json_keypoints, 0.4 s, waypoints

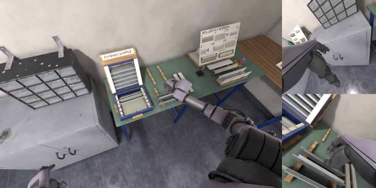R 414 -592 89, 5 -3 -100, 89 -46 6, 18, tips 15 30 125, 22 63 125, 5 63 125, -11 40 66, -27 38 60. L 469 221 217, 0 0 -100, -100 0 0, 96, tips 15 12 123, 26 -105 124, 5 -106 125, -16 -106 122, -40 -102 103. Base. Head -48 58. Camera 206 -51 887, 35 -39 -85, -74 -67 0
{"right": {"points": [408.0, -588.6, 208.6, 397.1, -582.9, 87.7, 431.0, -600.3, 89.9], "thumb": [15.1, 30.0, 124.7], "index": [21.9, 63.4, 125.3], "middle": [5.0, 63.0, 125.4], "ring": [-11.3, 39.9, 65.8], "little": [-27.1, 37.8, 59.6]}, "left": {"points": [469.2, 221.5, 336.9, 411.3, 221.4, 216.9, 527.3, 221.4, 216.9], "thumb": [15.0, 12.0, 123.1], "index": [25.9, -105.4, 124.4], "middle": [5.0, -106.2, 125.3], "ring": [-16.1, -106.4, 121.7], "little": [-39.7, -102.0, 103.2]}, "base": [0.0, 0.0, 0.000], "head": [-0.838, 1.013]}

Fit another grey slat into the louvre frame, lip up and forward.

{"right": {"points": [406.7, -604.2, 206.9, 389.5, -596.0, 86.8, 423.9, -613.7, 86.9], "thumb": [15.0, 30.2, 124.6], "index": [22.2, 62.7, 125.3], "middle": [5.0, 62.4, 125.5], "ring": [-11.4, 39.9, 65.9], "little": [-27.4, 37.9, 58.9]}, "left": {"points": [469.2, 221.6, 337.0, 411.2, 221.6, 217.0, 527.2, 221.6, 217.0]}, "base": [0.0, -0.1, 0.000], "head": [-0.836, 1.013]}
